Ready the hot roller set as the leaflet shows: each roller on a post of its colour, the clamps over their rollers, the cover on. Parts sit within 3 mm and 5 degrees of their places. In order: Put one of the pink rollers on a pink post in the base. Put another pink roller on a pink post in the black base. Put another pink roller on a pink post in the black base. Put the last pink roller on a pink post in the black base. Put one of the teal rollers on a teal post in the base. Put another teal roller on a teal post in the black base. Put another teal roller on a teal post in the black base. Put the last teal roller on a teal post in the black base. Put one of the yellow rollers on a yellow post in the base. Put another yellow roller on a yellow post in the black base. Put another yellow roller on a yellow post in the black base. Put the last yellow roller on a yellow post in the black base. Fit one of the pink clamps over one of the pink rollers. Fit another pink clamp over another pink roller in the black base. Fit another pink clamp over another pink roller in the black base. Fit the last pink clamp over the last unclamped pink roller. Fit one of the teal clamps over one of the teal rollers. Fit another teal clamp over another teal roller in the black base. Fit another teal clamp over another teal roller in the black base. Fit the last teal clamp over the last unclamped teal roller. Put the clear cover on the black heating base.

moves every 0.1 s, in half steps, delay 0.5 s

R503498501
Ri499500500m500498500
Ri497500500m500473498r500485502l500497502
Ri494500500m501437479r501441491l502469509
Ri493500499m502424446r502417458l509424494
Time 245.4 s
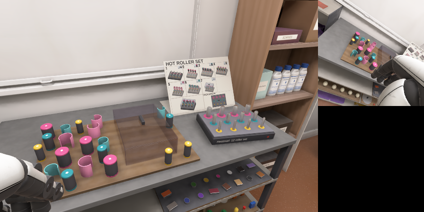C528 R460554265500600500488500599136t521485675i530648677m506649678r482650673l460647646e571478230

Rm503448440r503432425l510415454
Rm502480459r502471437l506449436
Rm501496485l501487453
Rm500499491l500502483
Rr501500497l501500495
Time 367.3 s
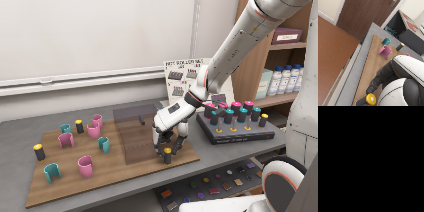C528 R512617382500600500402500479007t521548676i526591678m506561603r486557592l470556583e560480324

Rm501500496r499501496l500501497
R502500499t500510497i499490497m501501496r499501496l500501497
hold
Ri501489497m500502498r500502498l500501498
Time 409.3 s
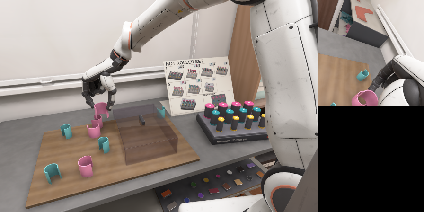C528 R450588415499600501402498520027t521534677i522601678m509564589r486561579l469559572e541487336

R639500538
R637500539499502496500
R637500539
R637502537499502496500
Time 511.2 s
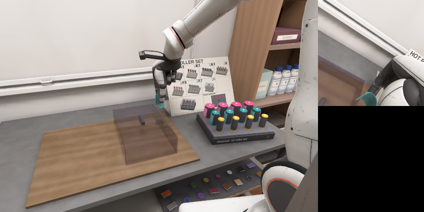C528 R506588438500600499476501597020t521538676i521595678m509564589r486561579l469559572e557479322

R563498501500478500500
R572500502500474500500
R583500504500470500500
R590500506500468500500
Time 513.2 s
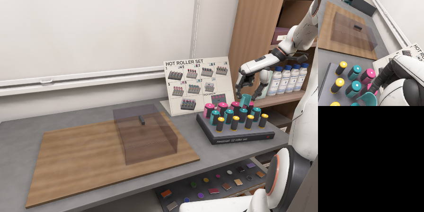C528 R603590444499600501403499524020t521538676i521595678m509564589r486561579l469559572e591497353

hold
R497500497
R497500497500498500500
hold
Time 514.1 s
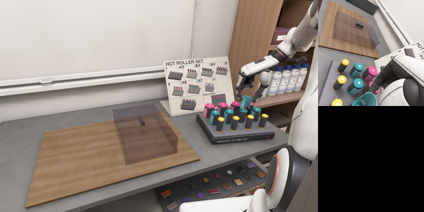C528 R603591444500600500403500523020t521538676i521595678m509564589r486561579l469559572e591498354

R501524497
R499534496
R499550496
R499560496
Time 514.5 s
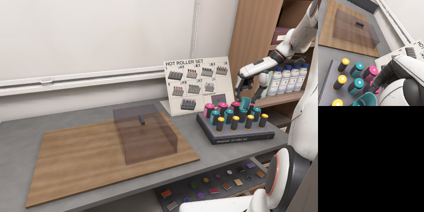C528 R602593444501600500403501524020t521538676i521595678m509564589r486561579l469559572e591497354

R499550498
R499530498
R499512496
hold
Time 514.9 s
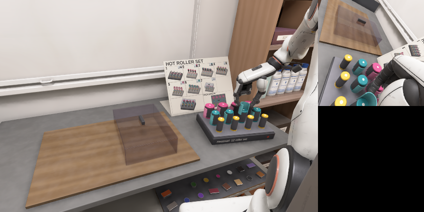C528 R602600444501600500403501524020t521538676i521595678m509564589r486561579l469559572e591499355

hold
hold
R499500498499500498500t500506499i501494499
Rt500501500i500500501
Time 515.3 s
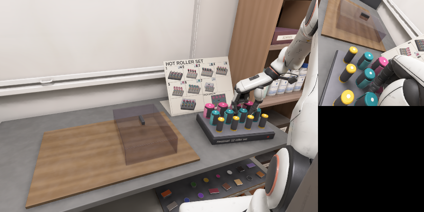C528 R602610444501600500403501524020t521538676i521595678m509564589r486561579l469559572e593502358

R499498498500500500500t500499500i500501500
Rt500498500i500501500
Rt500498500i500502499
Rt500498500
hold
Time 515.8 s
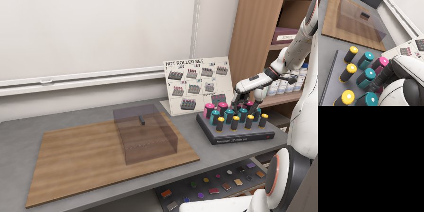C528 R602610444502600500403502524021t521538676i521595678m509564589r486561579l469559572e593502358

Ri500501500m500498506r500499502l500499502
R499486498m500497510r500497509l501497508
R499466498m500498511r500498506l501498506
R501440497t501499500m500498506r500499504l501497505
R501416497m500500503r500498505l501498504
R499422498501500502500m500500503
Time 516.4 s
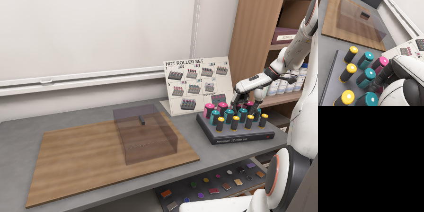C528 R602610444502600500403502524025t521534676i521598678m509564589r486561579l469559572e593502358

R499458498r500499504
R500490500m499501503r500500503l500501502
hold
R499498498498500501500r500501502l500501502
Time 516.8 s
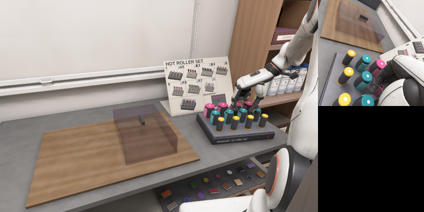C528 R602603444502600500403502524025t521534676i521599678m509561601r486558586l469556579e592499356

Rm500501501
hold
Rt500499501i500503501m500501502
Rt500488503i501512503m499502517
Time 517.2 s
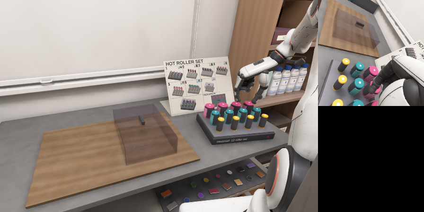C528 R602593444501600501403501524025t521533676i521599678m509561604r486556592l470555583e591497353

Rt500472503i503525503m498513545
Rt500462499i508539499m498553564
Rt500465496i510533497m498584551
Ri508519497m502568523
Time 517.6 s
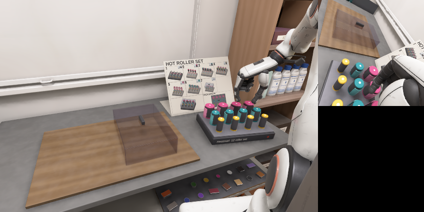C528 R602593444501600500403501524026t521533676i521600678m509562605r486557594l470556585e591498354

Ri504507498m503534502
Rm502509499
hold
hold
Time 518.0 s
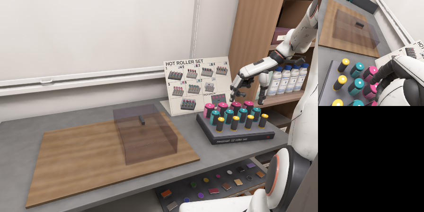C528 R602593444501600500403501524096t521499678i527637680m506596668r486557594l470556585e591498354

R485498495t500510501i500494501m500494499
R469498493t500515501i500489501m500488499
R453496488500498500500t500515501i500487501m500488500
R443496486501494502500t500512500i501489500m500488501
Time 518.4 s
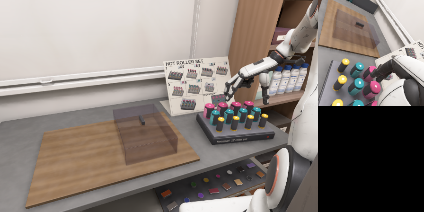C528 R602593444501600500403501524136t521485675i533649677m509648678r486557594l470556585e591498354

R430496484501492502500t500513500i501489500m500487501
R420496482500490500500t500513500i500490500m500488500
R411496481500488500500t500513500i500489500m500488500
R407494480501486502500t500511500i500489500m500488500
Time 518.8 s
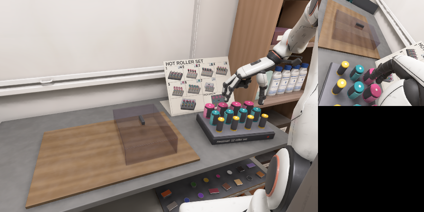C528 R598593443501600499403501524121t521497677i533639678m509640677r486557594l470556585e589496353

R406496479501484502500t500509500i500489500m500488500
R404496479501484502500t500509500i500489500m500488500
R407496480501484502500t500508500i500488500m501488500
R406496479499484503500t500509500i500488500m501488500
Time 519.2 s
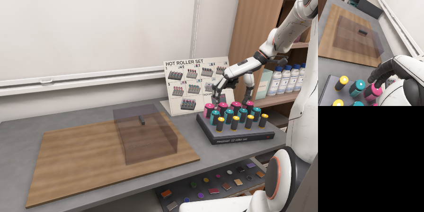C528 R582593440501600500402501517090t521513677i534625678m508624678r486557594l470556585e583492350

R407496480499484503500t500509500i500487500m500487500
R407496480501484502500t500509500i500487500m500493500
R406498479501484502500t500509500i500494500m500494500
R406496479499486503500t500503500i500496500
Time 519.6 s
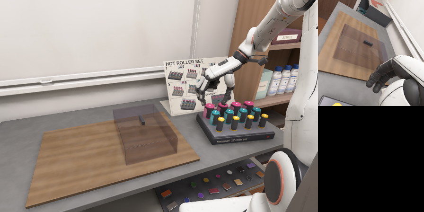C528 R561592436501600500400501505062t521526677i534610678m508608678r486557594l470556585e575489347

R407496480499486503500t500504500
R407496480501484502500t500502499i500497499m500497499r500500499
R407496480501484502500t500502500i500499500m500499500r499500500
R406496479501484502500
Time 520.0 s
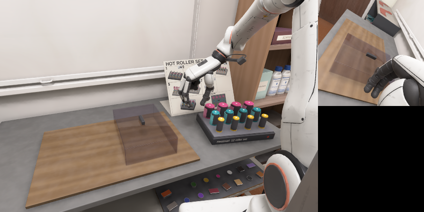C528 R540592432501600500400501493036t521537677i534593678m509595678r486557594l470556585e568488345

R408498480501484502500m500501500
R411498481501486504500
R421498484500490504500
R430498484499492503500
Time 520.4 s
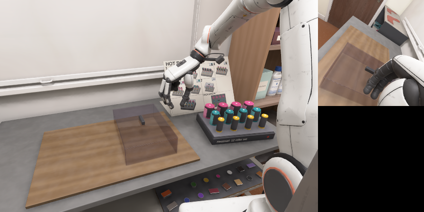C528 R519592428501600500402501481028t522541676i534590678m509591678r486557594l470556585e561488345

R444502487
R455504489501498502500
R471506492
R483508494
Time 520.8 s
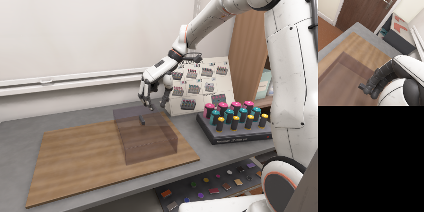C528 R499592424501600500405501470028t522541677i534591678m509591678r485557594l469556585e554489347

R494504496
R501500497
hold
R502498499501500502500
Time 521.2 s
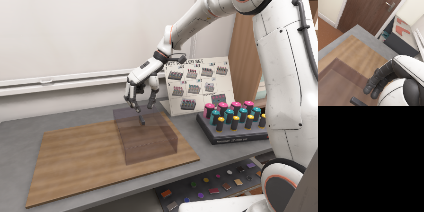C528 R486593422501600499406501467028t522541677i534591678m509591678r485557594l469556585e549491348

R502498499
R504502499
R505518496500498500500
R506536493
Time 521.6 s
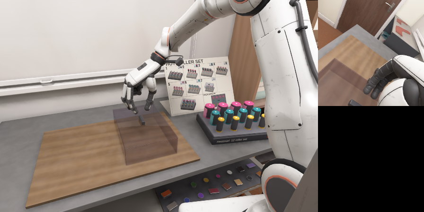C528 R485594422501600500406501467028t522541677i534591678m509591678r485557594l469556585e548492349

R505542496
R503538497
R501530497
R501520497
R504508499
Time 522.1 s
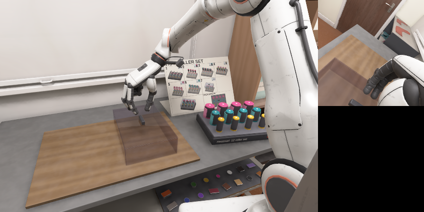C528 R485596422500600500406500466028t522541677i534591678m509591678r485557594l469556585e548492349

hold
hold
Rt500504500i500496500m500497500
Rt500506500i500493500m500495500
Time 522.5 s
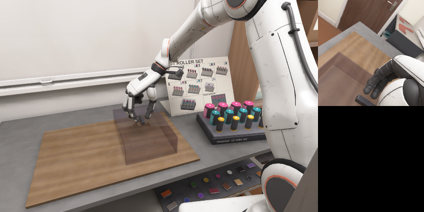C528 R485604421500600499406500466028t522541677i534591678m509591678r485557594l469556585e547494352

Ri500493500m500495500
Rt500505500i500493500m500495500
Rt500505500i500494500m500495500
Rt500505500i500498499m500495500
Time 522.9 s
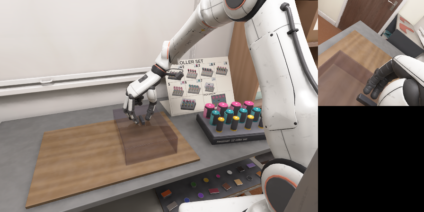C528 R485606421500600500406500466028t522541677i534591678m509591678r485557594l469556585e547494352

Rt500501500i499496499m500498500
Rt501513496i498490497m499495498r500500498l501500498
Rt502525491i497484495m499490495r500500496l501500496
Rt503529488i496483493m499487493r500500496
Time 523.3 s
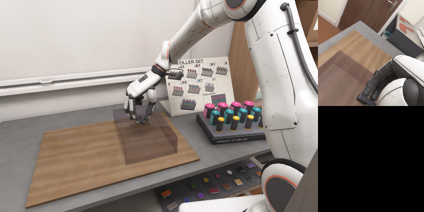C528 R485606421500600500406500466015t522548677i534583679m509586678r485557594l469556585e547494352

Rt502526490i497484494m499489494r500500496l501501496
Rm499489495r500501496l501501496
Rt503526490i497483494r500501496
Rr500501496l500501497
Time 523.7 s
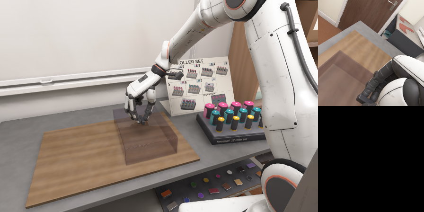C528 R485606421500600500406500466009t522551677i534581679m509582678r485557593l470556584e547494352

hold
Rt502525491i496484494r500501496l500501497
Rr500501496l500501497
R504498499t502524492i496485495m500490496l500501497
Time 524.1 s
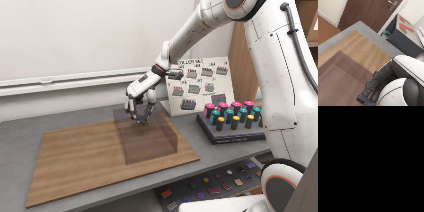C528 R485606421500600499406500466008t522551676i535580679m508581677r486557587l470557578e547494352

R504496500r500502498l500501498
Rt502523492
R504498499t502522493i497486495m499491496r499502499
Rt502520493i498487495m499493496
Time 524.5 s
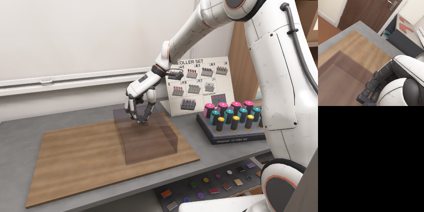C528 R485606421500600499406500466008t522551676i534580679m508581677r486558583l469558575e547494352

Rt502518494i498488496m499493497
R504488499t501517495i498489496m500494497
R504470499
R502440499t501516495
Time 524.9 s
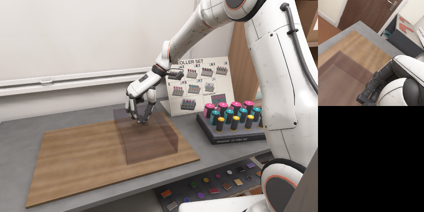C528 R485606421500600499406500466008t521551677i534580679m509581678r486560580l469559572e547494352

R504410499500502500500t502516495
R515394501500510500500i498491497
R532398505500522500500t503516495
R550418508500532500500
R567442513500538500500
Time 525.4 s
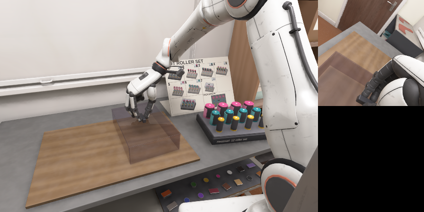C528 R486602421500600500406500466009t521551677i534579679m509582678r485561580l469559572e547493351

R576466513500540500500
R581484516500540500500
R583492515499540498500
R585496514499540498500
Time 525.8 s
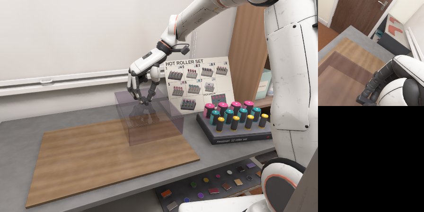C528 R490581422500600500403500477009t521551677i534580679m509582678r485561580l469559572e551488343

R585496514501540497500
R585496514501540497500
R582494513502538499500
R582496513502538499500
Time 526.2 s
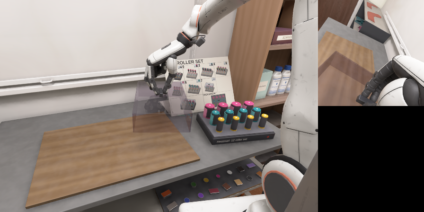C528 R507575426499600500400500508009t521551677i534580679m509582678r485561580l469559572e559482333

R582496513501540497500
R583496515500540496500
R583496515501538497500
R583498515501540497500
